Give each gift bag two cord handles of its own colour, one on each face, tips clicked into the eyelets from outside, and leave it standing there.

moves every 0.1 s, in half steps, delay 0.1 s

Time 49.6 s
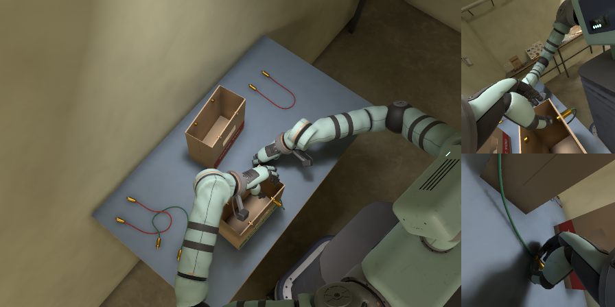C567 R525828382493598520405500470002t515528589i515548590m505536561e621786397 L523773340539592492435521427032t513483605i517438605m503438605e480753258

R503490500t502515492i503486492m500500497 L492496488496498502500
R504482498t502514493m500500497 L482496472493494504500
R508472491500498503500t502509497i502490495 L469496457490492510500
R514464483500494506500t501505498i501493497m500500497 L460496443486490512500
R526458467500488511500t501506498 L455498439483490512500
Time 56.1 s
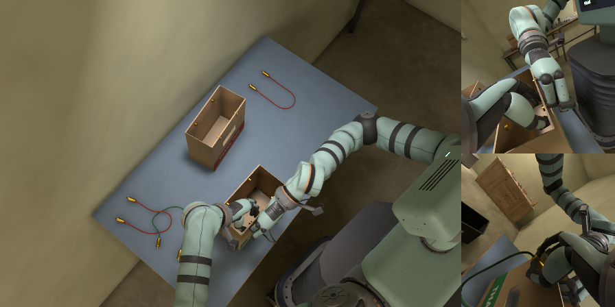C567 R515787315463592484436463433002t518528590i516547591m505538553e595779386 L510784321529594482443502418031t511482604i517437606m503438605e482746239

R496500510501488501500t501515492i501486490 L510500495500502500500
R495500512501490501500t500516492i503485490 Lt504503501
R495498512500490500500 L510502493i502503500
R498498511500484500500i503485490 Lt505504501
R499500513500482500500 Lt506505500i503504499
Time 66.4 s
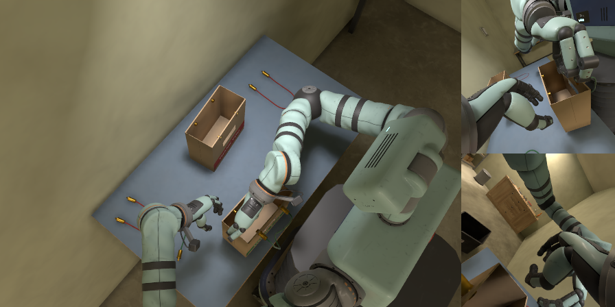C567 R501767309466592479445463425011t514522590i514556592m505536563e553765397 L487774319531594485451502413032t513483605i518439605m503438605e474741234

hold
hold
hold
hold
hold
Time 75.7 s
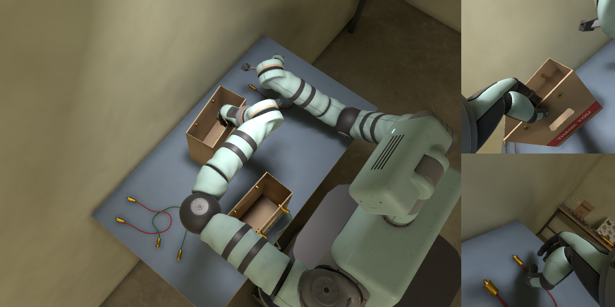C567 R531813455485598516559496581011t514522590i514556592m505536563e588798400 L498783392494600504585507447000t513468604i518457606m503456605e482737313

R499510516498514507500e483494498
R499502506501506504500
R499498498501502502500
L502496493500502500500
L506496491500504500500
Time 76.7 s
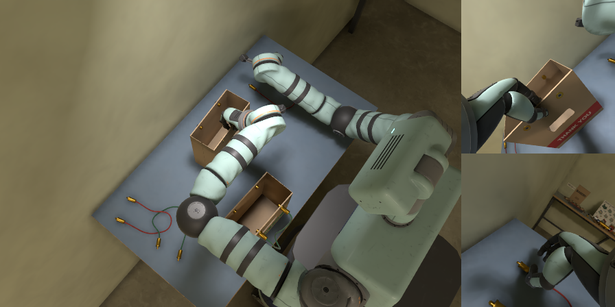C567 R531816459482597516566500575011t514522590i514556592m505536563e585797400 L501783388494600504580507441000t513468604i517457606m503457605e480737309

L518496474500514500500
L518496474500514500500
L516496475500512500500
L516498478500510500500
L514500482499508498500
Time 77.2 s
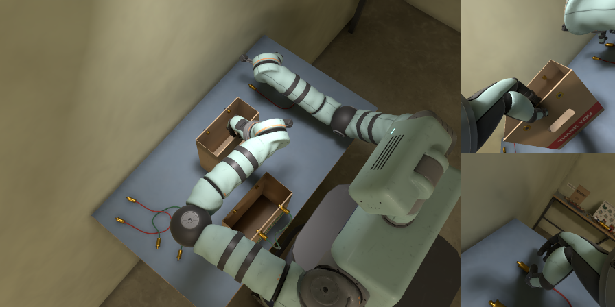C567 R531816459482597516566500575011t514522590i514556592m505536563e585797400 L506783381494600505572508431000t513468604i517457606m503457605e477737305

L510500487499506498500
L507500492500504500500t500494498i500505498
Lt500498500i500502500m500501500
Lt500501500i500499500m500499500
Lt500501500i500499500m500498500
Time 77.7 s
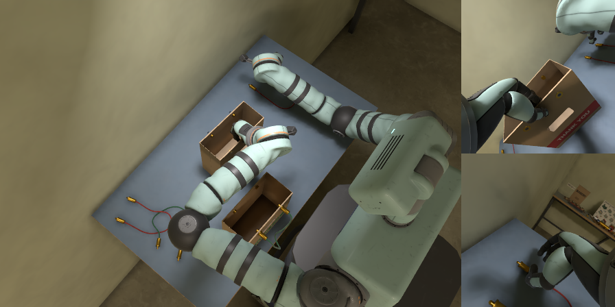C567 R531816459482597516566500575011t514522590i514556592m505536563e585797400 L507783379495600505570507429000t513469605i518456606m503457606e476738304

Lt500502500i500497500m500497500
Lt500502499i500496500m500497500
Lt500505500i500490501m500493500
Lt500509500i500482500m500491500
Lt500506500
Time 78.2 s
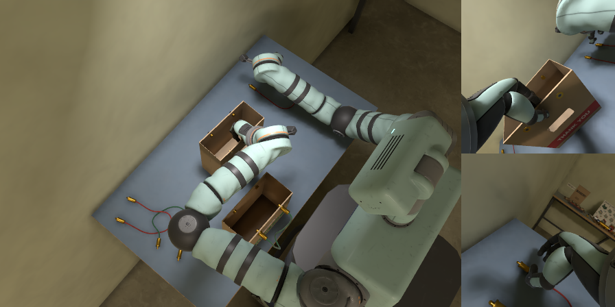C567 R531816459482597516566500575011t514522590i514556592m505536563e585797400 L507784379495600505570507429008t513473605i517454606m503451605e476738304

Lt500502500i500491499
Lt500499500i500500499
Lt500498500
hold
hold
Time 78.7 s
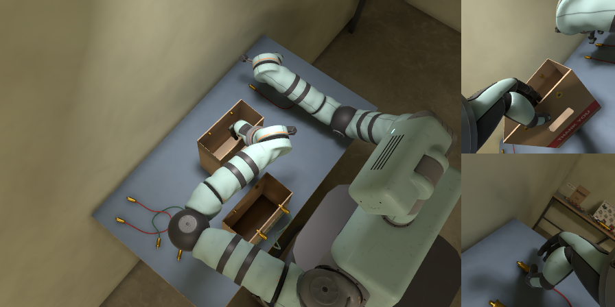C567 R531816459482597516566500575011t514522590i514556592m505536563e585797400 L507784379495600505570507429018t513476605i517445606m503445606e476738304

hold
hold
R499494496 L501496494
hold
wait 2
R502508499
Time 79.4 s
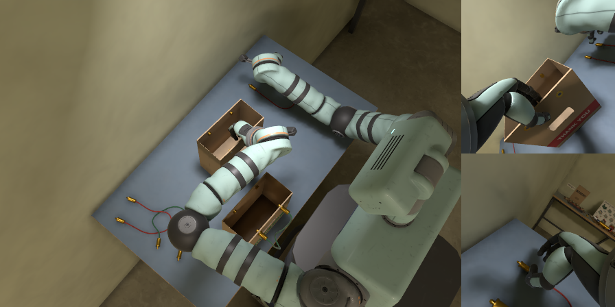C567 R530816458482597516566500575011t514522590i514556592m505536563e585797399 L507783379495600505570507429018t513476605i517445606m503445606e476738303

R503522500
R503540500
R503552500
R502542499
R502522499
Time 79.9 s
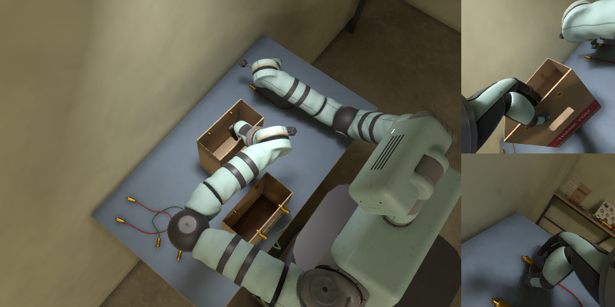C567 R531826459482597516566500575011t514522590i514556592m505536563e588798400 L507783379495600505570507429018t513476605i517445606m503445606e476738303

R502510499
R502504499
R502500496
hold
hold
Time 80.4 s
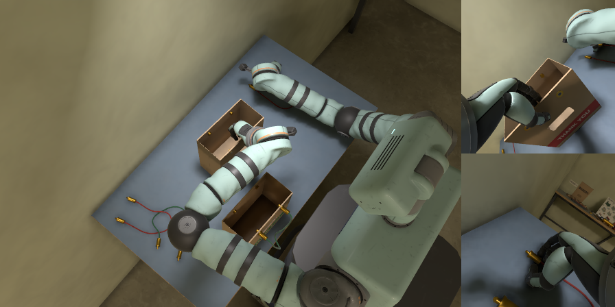C567 R531828459482597516566500575011t514523590i514556591m505536563e589799400 L507783379495600505570507429018t513476605i517445606m503445606e476738303

Rt500502500i500498500
Rt500505500i500495500
hold
Ri500495500
Ri500495500
hold
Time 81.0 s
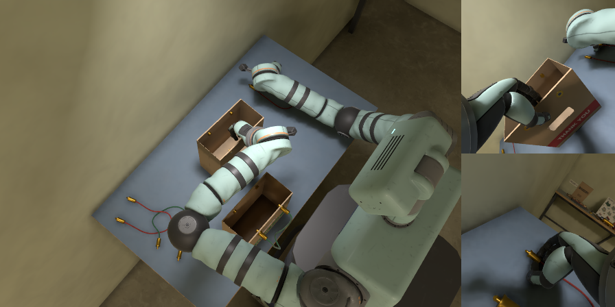C567 R531828459482597516566500575004t515527590i515551591m505536563e589799400 L507783379495600505570507429018t513476605i517445606m503445606e476738303

Rt500498500i500500501
Rt500504498i501495497m500500499
Rt501511494i502489493m500500497
Rt502516491i503485490
R502496499t502513494i503488493m500500497 L502494499t500502500i501498500m501498500
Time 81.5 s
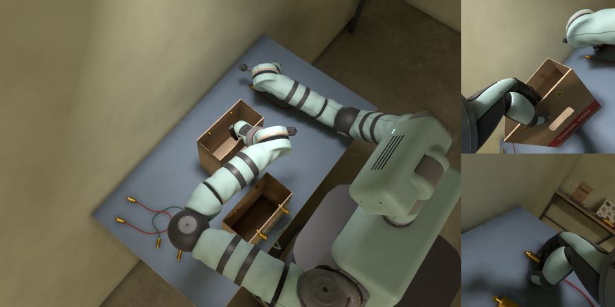C567 R531829459482597516566500575001t515528589i516547590m505536561e589799400 L507783379495600505570507429018t513476605i517445606m503445606e476738303

R502490499t502510497i502491496m500500497 L502476499t500507500i501494500m501493500
R502482499t501506499i501494498e499494508 L503456498501504502500
R499472496500496500500t501506498m500500497e502494509 L502448499503514508500
R498468494502490499500i500493496e502496506 L501452504507522512500
R496468491503482498500m500500497 L502468506508528514500
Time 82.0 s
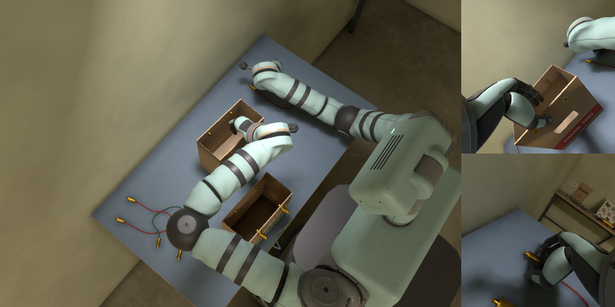C567 R531825459482597516565500576001t515528590i516548591m505536557e589798401 L507775380492599507564511424031t513482605i518439606m504439606e476733302

R494470489505476496500 L499488506511530514500
R493474488508470497500 L499496506511530514500
R492478486508466497500m500501498 L499498506512530513500
R493480485508464497500 L499498506514530512500
R492478483508464497500 L499498506514530512500
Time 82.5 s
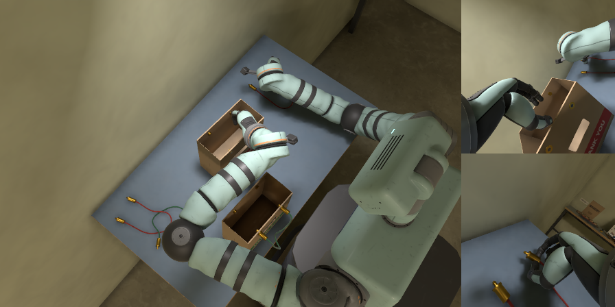C567 R529819456481597516542493590001t515528590i517548591m505537554e596799404 L506772382483596521538526411031t513483605i518439606m504438606e473740296

R491478484508464497500m500501499e533488527 L498500507513532510500
R492480486507464500500e536484531 L496500508510532510500
R492480486507464500500t502508496i501491495e536484528 L497498510506532508500
R493478485507464500500t502507497i501492496e533482527 L498498511505534506500
R495478486507466500500 L497498510502534506500
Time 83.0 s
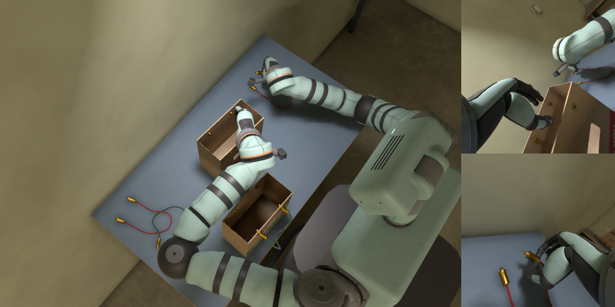C567 R526814452477596517509485598002t515529590i517548591m505538552e606795411 L506772386483592535507536407031t513483605i518439606m504438606e470743288

R492480486508464501500i499493496 L496498508502534506500
R492480486508464501500 L497498510502534506500
R493478485507464502500t502508496i500491494 L497498510500536507500
R493478485507464502500t501507497i501492496 L497498510500536507500
R493478488507464502500t501508496i501491495e532468526 L497496510499534506500
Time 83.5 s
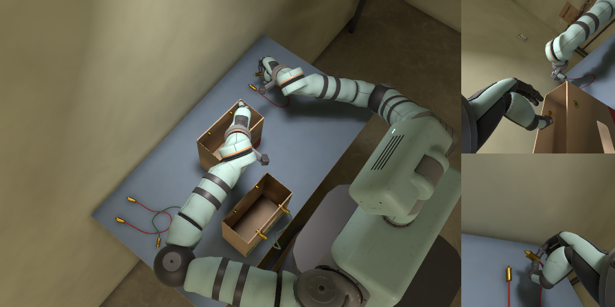C567 R523809449471595515476478594002t516528590i517548591m505538552e616790417 L505773389489591540474537411031t513483605i518439606m504438606e469739285

R493478488507464502500t501510495i500490493e531466527 L497496510496534508500
R492478486505464504500t501512494i501488492e528468524 L497496510496534511500
R492480486504464505500t502514493i502487491e526470521 L497496512496532511500
R492478486504464505500t502515492i502486490e525468519 L497496512497532512500
R492478486505464504500t502516492i502485490 L499498508497534512500
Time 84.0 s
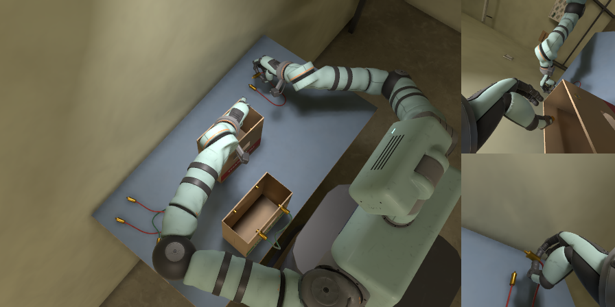C567 R521804445464593509446471579001t515529589i516547591m505538552e624781423 L503773393494592540445530422031t513483605i518439606m504438606e471730290

R492478486505464504500t502517491i503484490 L499498508497534512500
R492478486504464505500 L499498508497534512500
R493478488502464506500 L499500508498532511500
R493478488504462505500 L501506504500522507500
R493480485504462505500 L500508500501510504500
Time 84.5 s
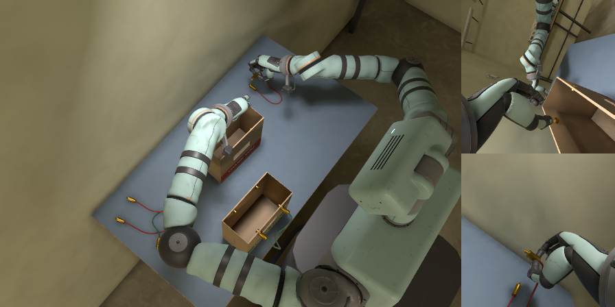C567 R518799442459591500424466555001t515529589i516547591m505538552e629771428 L503773396496592539421522442031t513483605i518439606m504438606e473738296

R491478484502464506500 L500506497
R491478484501464504500
R492478486501464504500 L500496497500500500500
R493478488502464506500 L500496497
R490478487502464506500
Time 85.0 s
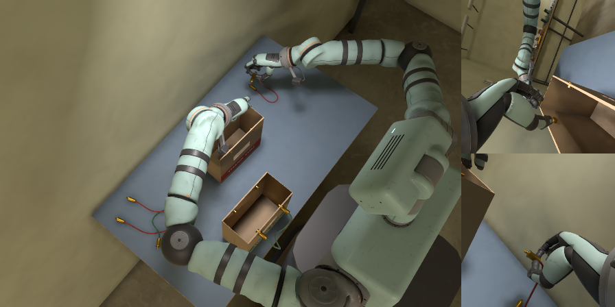C567 R516794438457589487411461526001t515529589i516547591m505538552e628758433 L503775396496592539420521444031t513483605i518439606m504438606e473739296

R487478482501464504500
R483478475500462503500t502512494i502487492
R483478471501460502500t501508497i501491495
R477478467500462500500t501506498i501492496
R475478464499462498500t501507497
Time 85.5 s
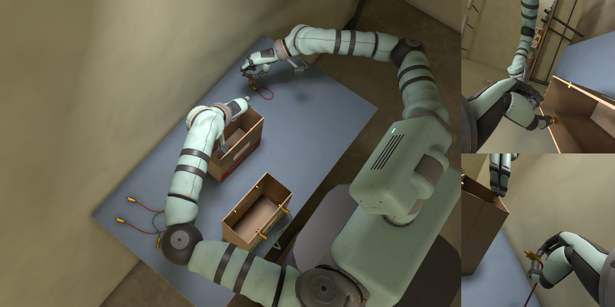C567 R511789433462588473409459494002t515529590i515547592m505538552e619761433 L503775396496592539420520444031t513483605i518439606m504438606e473739296

R475478464499462498500
R474478462502464499500
R474478462502464499500t501509496i502491495
R474478462500464497500t501508496i502492495
R474478462502464496500t501509496i502491495
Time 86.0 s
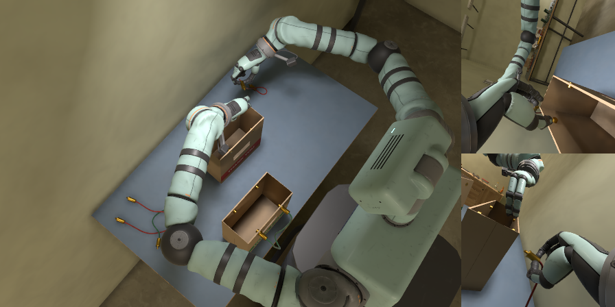C567 R504784423474589462416460463002t516528590i516547592m505538552e602762431 L503775396496592539420520444031t513483605i518439606m504438606e473739296

R473478461503464498500t501511495i501489493
R469480459502464499500t501509496i500491494
R466480455502466499500t502510495i500489493
R466486455502474499500t503512494i501488492e425494467
R470494460502484499500t502514493i503487492
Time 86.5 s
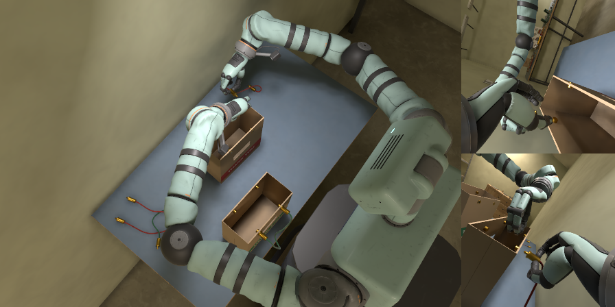C567 R496779412490590457433462437002t516528590i515547591m505538552e582759426 L503775396496592539420521444031t513483605i518439606m504438606e473739296

R479498469502492499500t502516491i503485490
R486500478t501512494i502489493
Rt501507497i502492496
Ri501492496
Ri500492495
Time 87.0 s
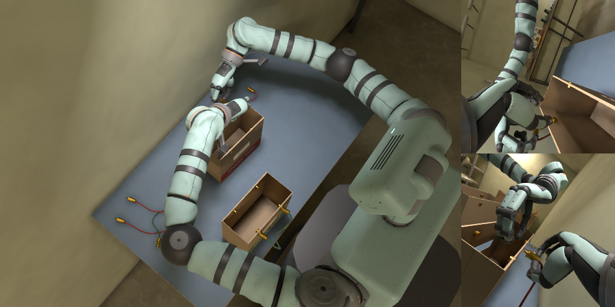C567 R492780406493590457436463433002t516528590i517547592m505538552e577758423 L503775396496592539420521444031t513483605i518439606m504438606e473739296

hold
hold
hold
hold
hold
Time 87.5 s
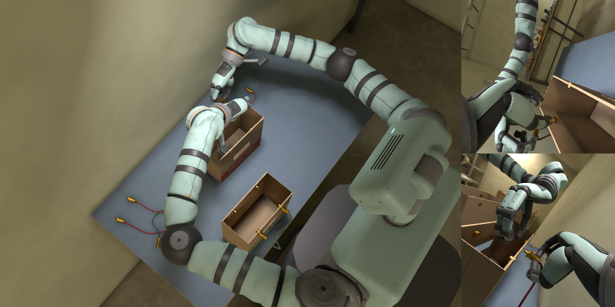C567 R492780407493590457436463433002t516528590i516547591m505538552e577759423 L503775396496592539420521444031t513483605i518439606m504438606e473739296

hold
hold
hold
hold
hold
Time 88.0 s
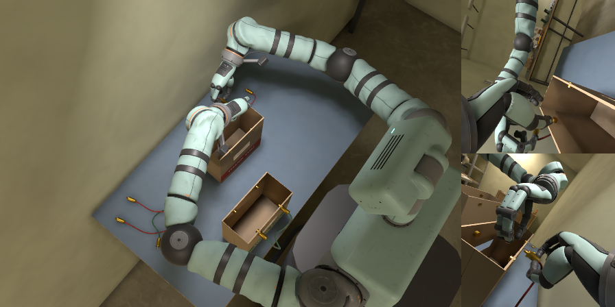C567 R492780407493590457436463433002t516528590i516547591m505538552e577759423 L503775396496592539420521444031t513483605i518439606m504438606e473739296

hold
hold
hold
hold
hold
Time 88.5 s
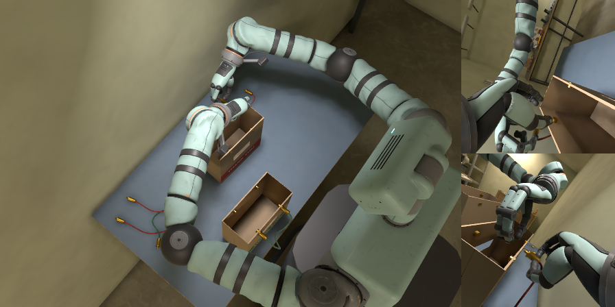C567 R492780407493590457436463433002t516528590i516547591m505538552e577759423 L503775396496592539420521444031t513483605i518439606m504438606e473739296

hold
hold
hold
hold
hold
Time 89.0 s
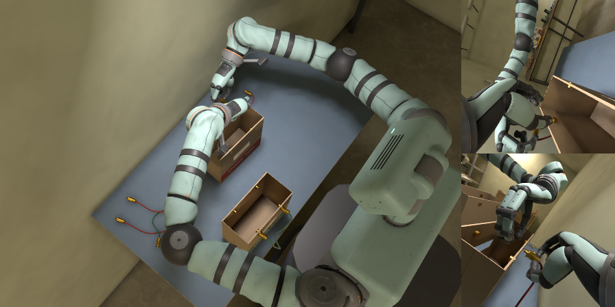C567 R492780407493590457436463433002t516528590i516547591m505538552e577759423 L503775396496592539420521444031t513483605i518439606m504438606e473739296

hold
hold
hold
hold
hold
